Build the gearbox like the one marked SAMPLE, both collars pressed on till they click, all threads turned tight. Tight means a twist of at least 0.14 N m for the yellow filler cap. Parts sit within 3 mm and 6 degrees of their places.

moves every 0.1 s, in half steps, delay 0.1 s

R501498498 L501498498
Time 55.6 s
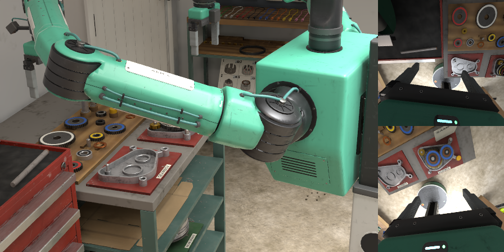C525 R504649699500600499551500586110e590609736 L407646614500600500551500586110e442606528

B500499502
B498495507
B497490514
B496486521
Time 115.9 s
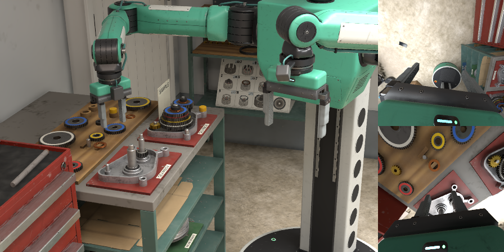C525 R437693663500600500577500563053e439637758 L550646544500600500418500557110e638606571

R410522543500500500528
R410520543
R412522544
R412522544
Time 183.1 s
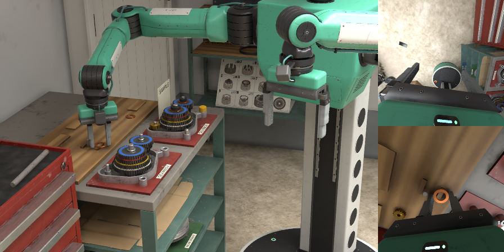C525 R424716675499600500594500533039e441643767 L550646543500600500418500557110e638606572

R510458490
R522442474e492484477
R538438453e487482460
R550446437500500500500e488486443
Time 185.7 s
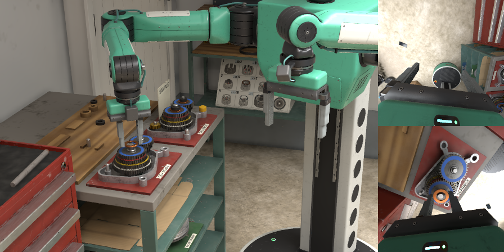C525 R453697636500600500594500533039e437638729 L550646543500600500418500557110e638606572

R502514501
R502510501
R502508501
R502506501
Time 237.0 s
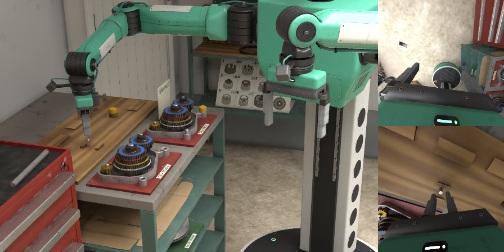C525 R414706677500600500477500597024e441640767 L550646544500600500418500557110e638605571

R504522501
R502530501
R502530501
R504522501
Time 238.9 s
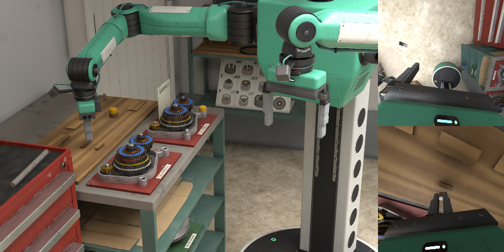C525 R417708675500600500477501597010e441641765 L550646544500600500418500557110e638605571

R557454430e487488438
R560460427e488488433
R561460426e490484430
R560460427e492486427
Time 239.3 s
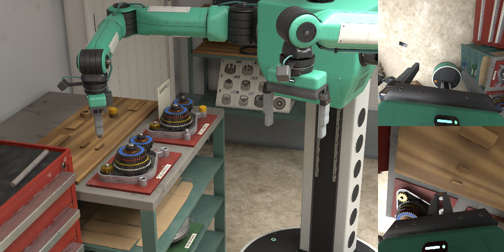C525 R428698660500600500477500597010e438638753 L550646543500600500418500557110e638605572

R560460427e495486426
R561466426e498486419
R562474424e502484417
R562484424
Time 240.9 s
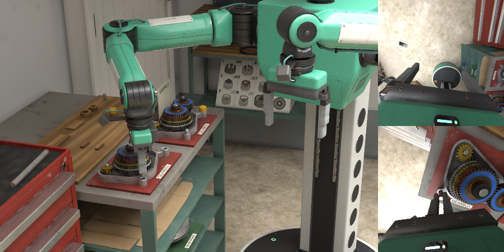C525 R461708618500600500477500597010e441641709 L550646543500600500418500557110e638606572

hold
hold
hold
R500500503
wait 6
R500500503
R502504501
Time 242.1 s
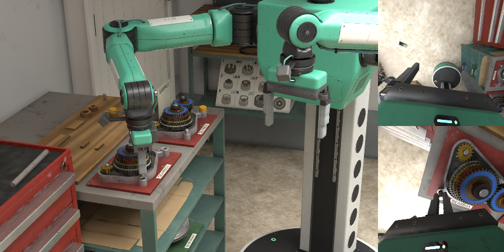C525 R461708618500600500477500597010e441641709 L550646543500600500418500557110e638606572

R502506501
R502506501
R502506501
R502506501
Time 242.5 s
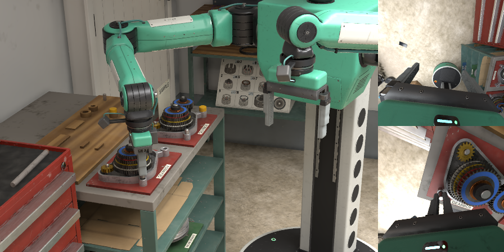C525 R461710618500600500477500597010e441642709 L550646543500600500418500557110e638606572

R500508503
R500510503
R500510503
R502508501e502498494
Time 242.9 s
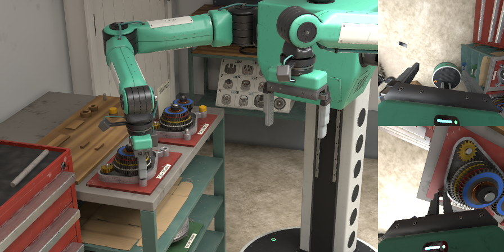C525 R461712618500600500477500597010e441643709 L550646543500600500418500557110e638606572

R502504501
hold
hold
hold
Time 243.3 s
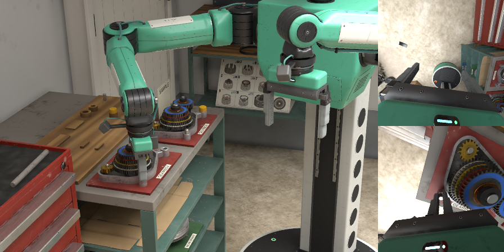C525 R461713618500600500477500597010e441642708 L550646543500600500418500557110e638606572

R500500503500500500510
R500500503500500500508
hold
hold
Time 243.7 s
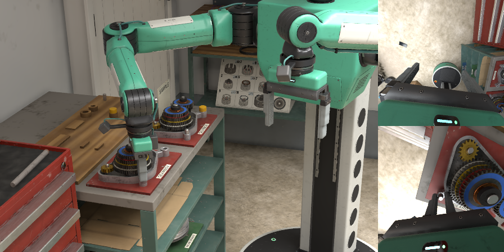C525 R461713618500600500477500597018e441642708 L550647543500600500418500557110e638606572

R502490501
R502474501
R502448504
R500422510499502502500
R493416530
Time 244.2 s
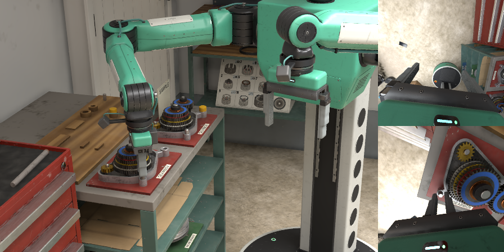C525 R461708618500600500477500597018e441640709 L550647543500600500418500557110e638606572

R484426558500502500500
R476450582500502500506
R471476596500502500500
R470494600501502498500
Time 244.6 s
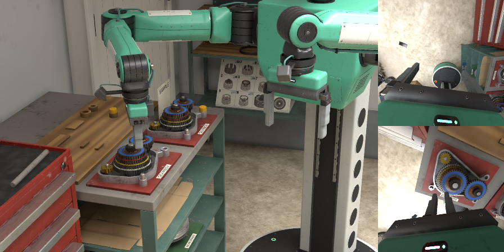C525 R458692629499600500479500598020e438634722 L550646543500600500418500557110e638606572

R470500600501504498500e496500599
R472500601
R472498601
R472500601502502501500
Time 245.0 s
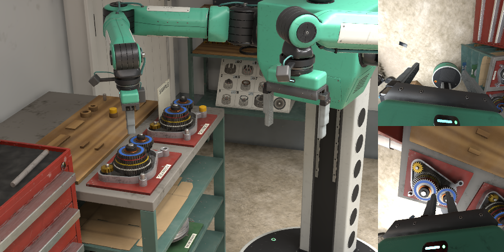C525 R452692649500600500481500598024e437635745 L550647543500600500418500557110e638606572

R472504601502504501500
R472506601
R472506601500502500500
R472506601500502500500
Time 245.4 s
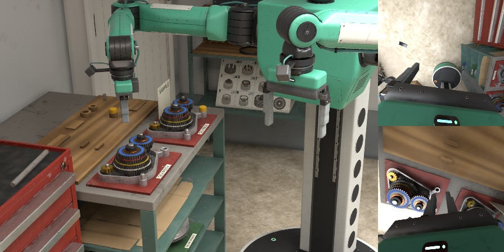C525 R444693674500600500483500598024e442638768 L550646544500600500418500557110e638606572

R472506601503502500500
R471506598503502500500
R471506598500504500500
R472506601
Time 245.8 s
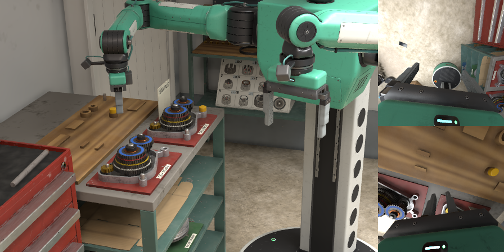C525 R437695696500600500484500599024e451641789 L550646544500600500418500557110e638606572

R473504602502502501500
R473504600502502501500e555512564
R472506601e557514558
R473506600500504500500e554512551
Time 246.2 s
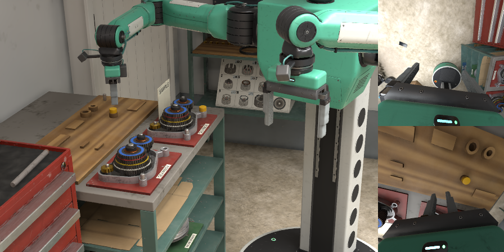C525 R431696715500600500486500599024e464643806 L550646544500600500418500557110e637606572

R472506601e554508545
R473506602503502500500e550506540
R473504600502502501500e550504537
R473504600502502501500e548506533
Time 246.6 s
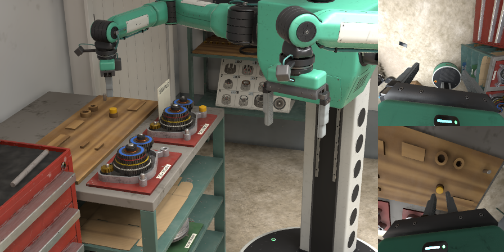C525 R424699740500600500488500599024e477645817 L550646544500600500418500557110e637606572

R473504600502502501500e542506527
R473508597500504500500e538502523
R475510594e530500517
R479512579e523504512
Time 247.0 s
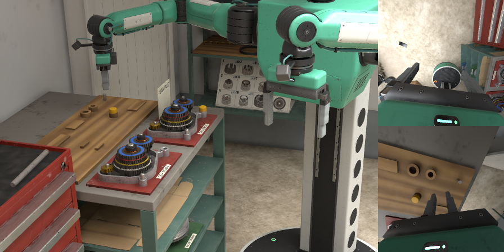C525 R417701762500600499490501599024e487646824 L550646544500600500418500557110e637606572

R485518556502502501500e511502506
R493522532e508504503
R500518513e498502499
R500508503e498498499
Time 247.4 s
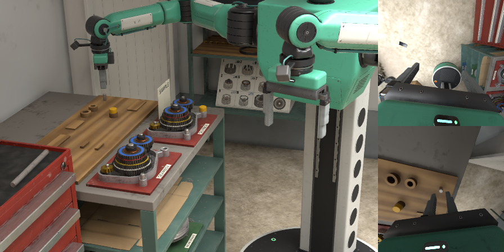C525 R413704774500600500491500600024e492647826 L550647544500600500418500557110e637606572

R502502501
hold
R504500501
hold
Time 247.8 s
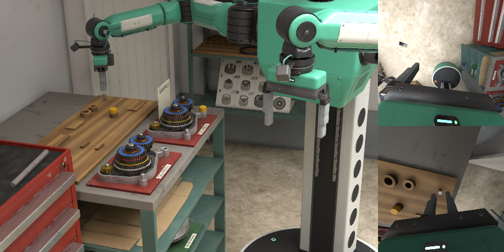C525 R413706775500600500491500600024e492647826 L550646544500600500418500557110e637605572

hold
hold
R504496498
hold
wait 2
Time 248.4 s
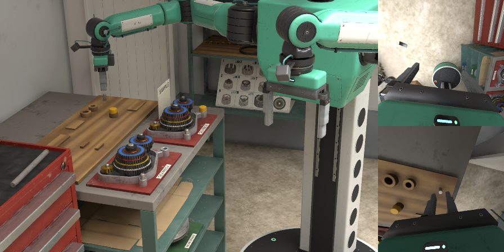C525 R413706775500600500491500600024e492647826 L550646544500600500418500557110e637605572

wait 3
R503510500
R503524500
R502530501
R502530501
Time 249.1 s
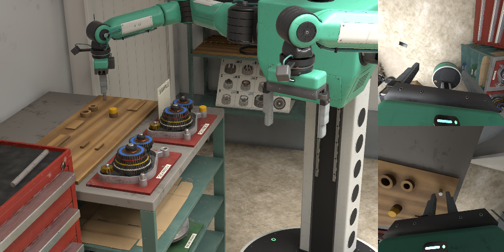C525 R413709774500600500491500600024e491647826 L550646544500600500418500557110e637605572

R503522500
R503510500
hold
hold
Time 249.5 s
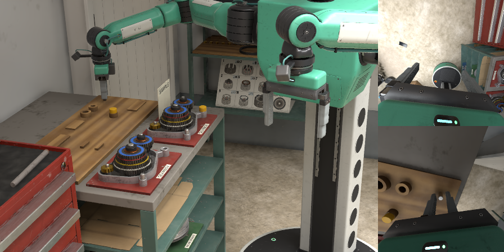C525 R413714775500600500491500600024e491647826 L550646544500600500418500557110e637605572

R503498500500500500476
hold
hold
hold
R503494500
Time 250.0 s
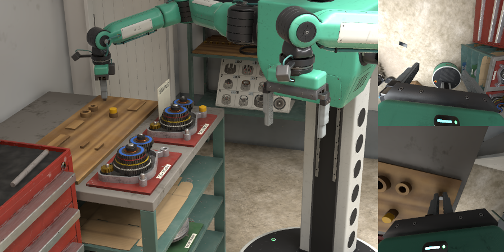C525 R413715774500600500491500600011e491647826 L550646544500600500418500557110e637605572

R502482497e500508500
R506468489
R516460462
R525458434
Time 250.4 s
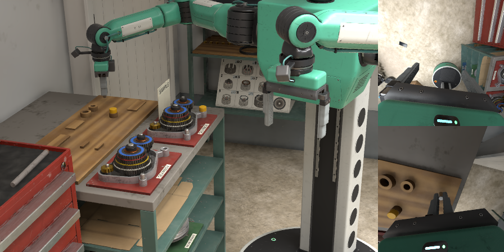C525 R413711773500600500491500600011e491648826 L550647544500600500418500557110e637606572

R532466414e469498482
R532474407e464500481
R533478405e458494476
R535482406e454498471
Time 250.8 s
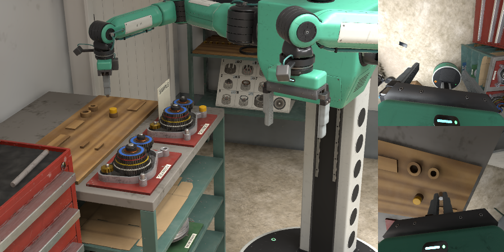C525 R420704753500600501491499600011e485646823 L550647544500600500418500557110e637606572

R535482404e448494463
R535488404e444494458
R535488404
R535486404497500500500
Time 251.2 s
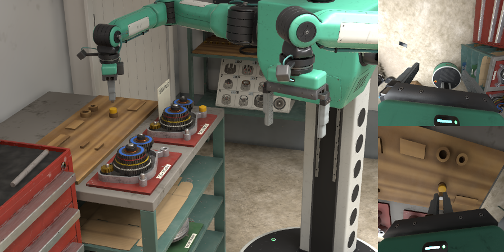C525 R427701735500600501491499600011e474645815 L550646544500600500418500557110e637606572

R535486404
R533486405
R535488404
R536488402
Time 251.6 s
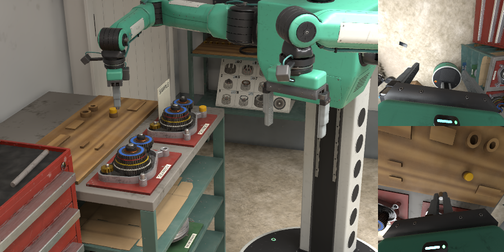C525 R435698711500600500491500600011e462642803 L550646544500600500418500557110e637606572

R535486404
R536486405
R536486405
R535486404e457482403
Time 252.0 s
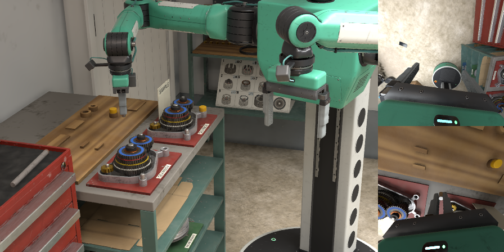C525 R441696692500600500491500600010e449640786 L550646543500600500418500557110e638606572

R535488404
R533492410
R524524441
R514554471
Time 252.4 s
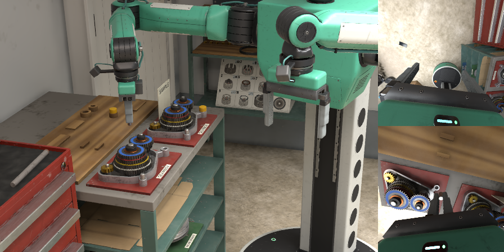C525 R449695669500600501491499600010e441636765 L550647543500600500418500557110e638606572

R503560492
R502548501
R502530501
R502516501
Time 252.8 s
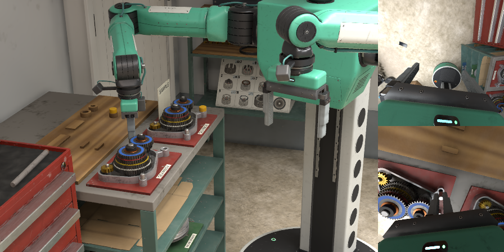C525 R450706667500600500492500600010e439639760 L550646544500600500418500557110e638606572

R502506501
hold
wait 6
R503500502
R504504501
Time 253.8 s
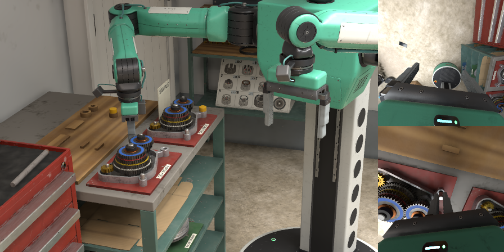C525 R450708667500600500492500600010e439640760 L550646543500600500418500557110e638606572

R504506501
R503506500
R502506501
R502508501
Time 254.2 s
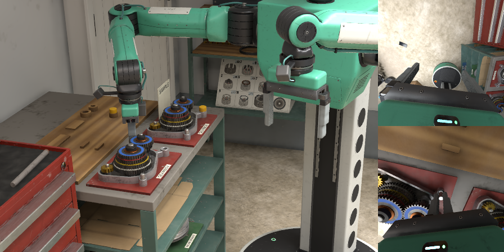C525 R450710667500600500492500600010e439640759 L550646543500600500418500557110e638606572

R502510501
R503510500
R503510500
R502508501
